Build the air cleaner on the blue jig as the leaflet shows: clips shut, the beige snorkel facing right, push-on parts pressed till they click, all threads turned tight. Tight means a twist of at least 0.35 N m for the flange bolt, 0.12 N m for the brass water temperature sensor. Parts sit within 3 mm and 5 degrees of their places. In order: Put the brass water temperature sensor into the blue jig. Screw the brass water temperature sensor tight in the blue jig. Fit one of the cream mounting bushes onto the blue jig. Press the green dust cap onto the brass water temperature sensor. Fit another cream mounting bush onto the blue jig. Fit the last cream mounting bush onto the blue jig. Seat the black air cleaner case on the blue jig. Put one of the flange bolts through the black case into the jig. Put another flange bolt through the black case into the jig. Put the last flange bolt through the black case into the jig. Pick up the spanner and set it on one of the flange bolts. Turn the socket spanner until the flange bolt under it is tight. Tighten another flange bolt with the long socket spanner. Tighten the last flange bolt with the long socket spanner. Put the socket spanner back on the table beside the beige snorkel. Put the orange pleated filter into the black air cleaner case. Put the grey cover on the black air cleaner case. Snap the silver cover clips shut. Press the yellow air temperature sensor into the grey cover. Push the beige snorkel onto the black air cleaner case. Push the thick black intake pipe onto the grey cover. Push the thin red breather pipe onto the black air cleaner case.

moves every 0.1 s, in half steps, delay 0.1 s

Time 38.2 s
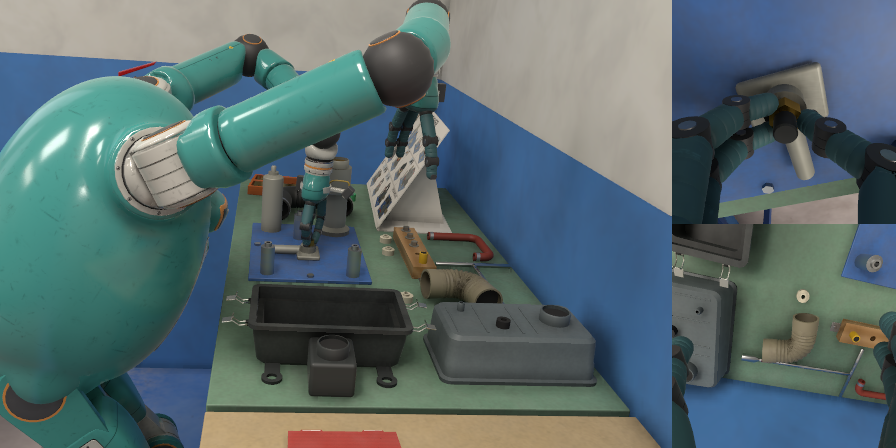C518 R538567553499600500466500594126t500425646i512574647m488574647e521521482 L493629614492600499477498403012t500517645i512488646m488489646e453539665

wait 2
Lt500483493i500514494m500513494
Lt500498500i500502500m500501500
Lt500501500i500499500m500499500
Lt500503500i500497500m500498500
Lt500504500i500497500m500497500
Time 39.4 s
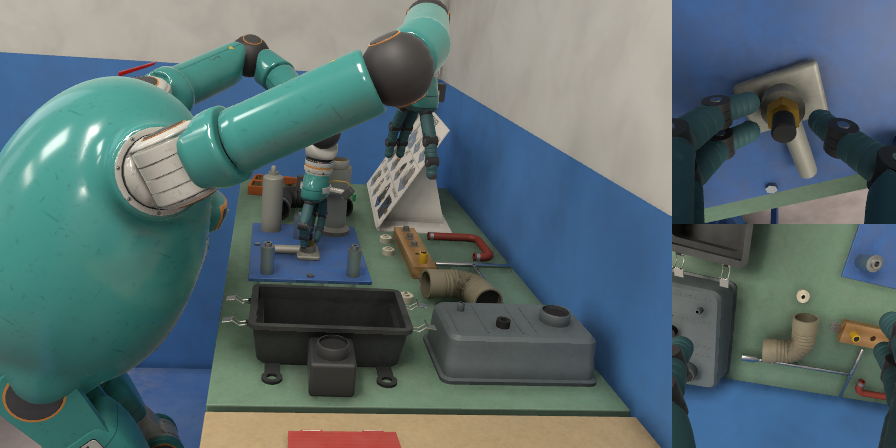C518 R538567553499600500466500594126t500425646i512574647m488574647e521521482 L493629613492600499472497404035t500526645i512474646m488474646e453539665

Li500502500m500502500
Lm500502500
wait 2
R534498461 L503458497500498500500t500503500i500497500m500497500
R570496423 L512420490500494500500
R581496406 L534414466501484499500e515458473
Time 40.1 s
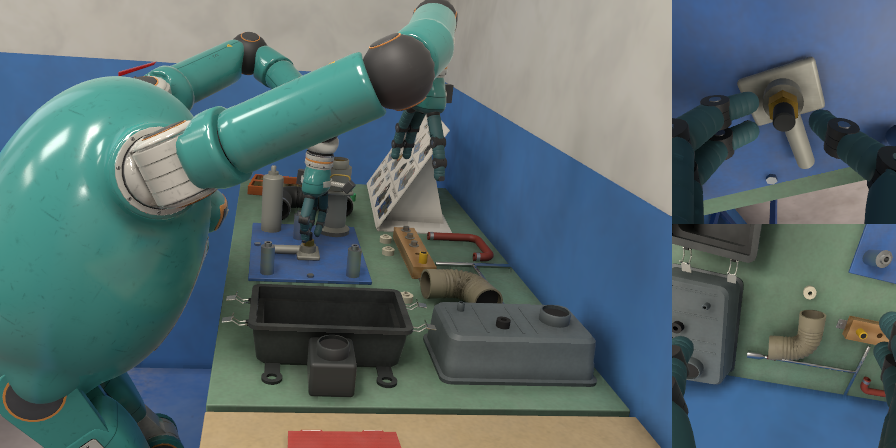C518 R543567548500600500466500594126t500425646i512574647m488574647e521522480 L493623613492600499473497404036t500527645i512474646m488474646e452538665

R581498406e494512451 L558430442501472499500e547462450
R579498410e493510461 L574458427503462497500e569474436
R581496411e496510469 L584482420503458497500e578490423
R579496410e498512479 L587494417501456499500e580498418
R579496410499500499500e500510486 L587498414501456496500
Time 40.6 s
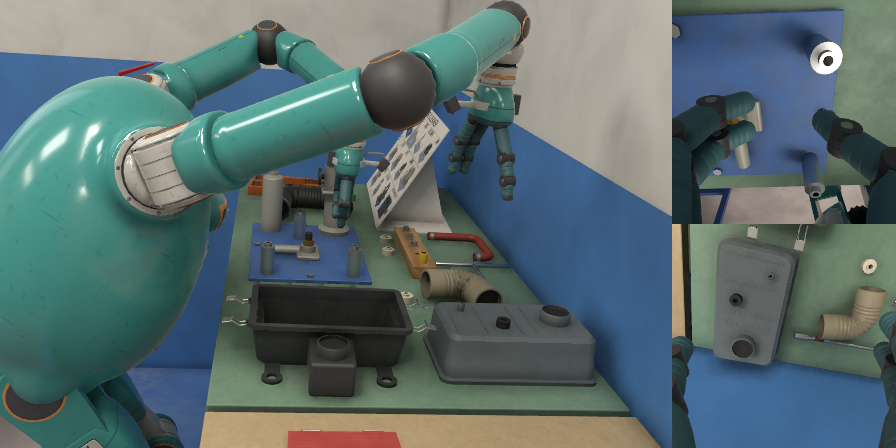C518 R565566522499600500465499594126t500425646i512574647m488574647e520526467 L512610596494600499504500400040t500529645i512472646m488472646e465530651

R579498410e503508497 L585502415501456496500
R574494416 L587504417501456496500
R547496448 L585514418501456496500
R516498483 L580526421500458494500
L562552440498468496500
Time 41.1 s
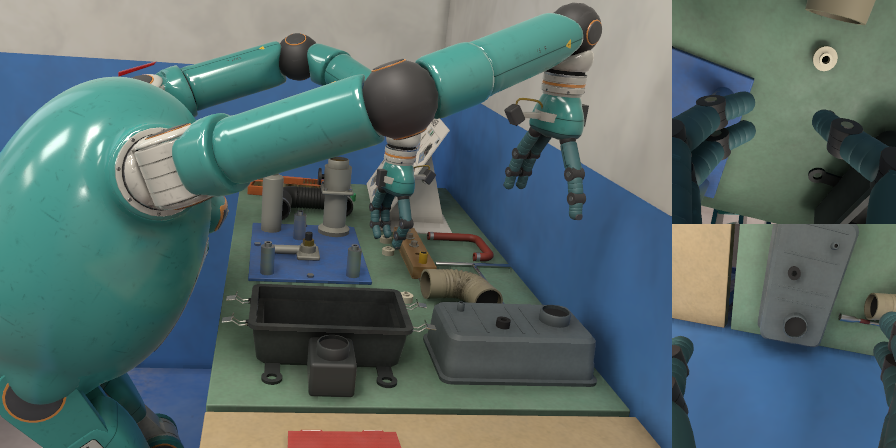C518 R581565503499600500466499594126t500425646i512574647m488574647e521528466 L533611575497600500541501409040t500529645i512472646m488472646e482534625

R497500503 L541568462500478497500
L521548484
L507518496
hold
hold
